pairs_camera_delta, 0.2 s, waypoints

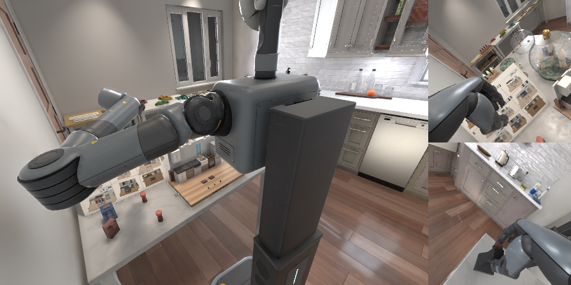R 312 11 1180, 5 88 46, 69 31 -65, 13, tips 16 26 123, 25 66 125, 6 44 64, -13 42 57. L -373 -17 781, 4 89 46, 49 39 -78, 18, tips 17 -30 123, 25 -64 125, 6 -64 124, -13 -40 67. Base. Camera 1524, -5 -89 -45

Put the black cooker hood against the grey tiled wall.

R: position x=-9 y=-44 z=-24 rotation rx=+0.2 ry=+3.1 rz=+1.6 grip=-13 thumb thumb_x=+3 thumb_y=+15 thumb_z=-4 index index_x=-1 index_y=-15 index_z=-5 middle middle_x=+0 middle_y=+1 middle_z=+0 ring ring_x=+0 ring_y=+0 ring_z=+0 | L: position x=+0 y=+0 z=+0 grip=+1 thumb thumb_x=+0 thumb_y=+0 thumb_z=+0 index index_x=+0 index_y=-1 index_z=-1 middle middle_x=+0 middle_y=+0 middle_z=+0 ring ring_x=+0 ring_y=+0 ring_z=+0 | base forward=+0 left=+0 turn_left=+0.0
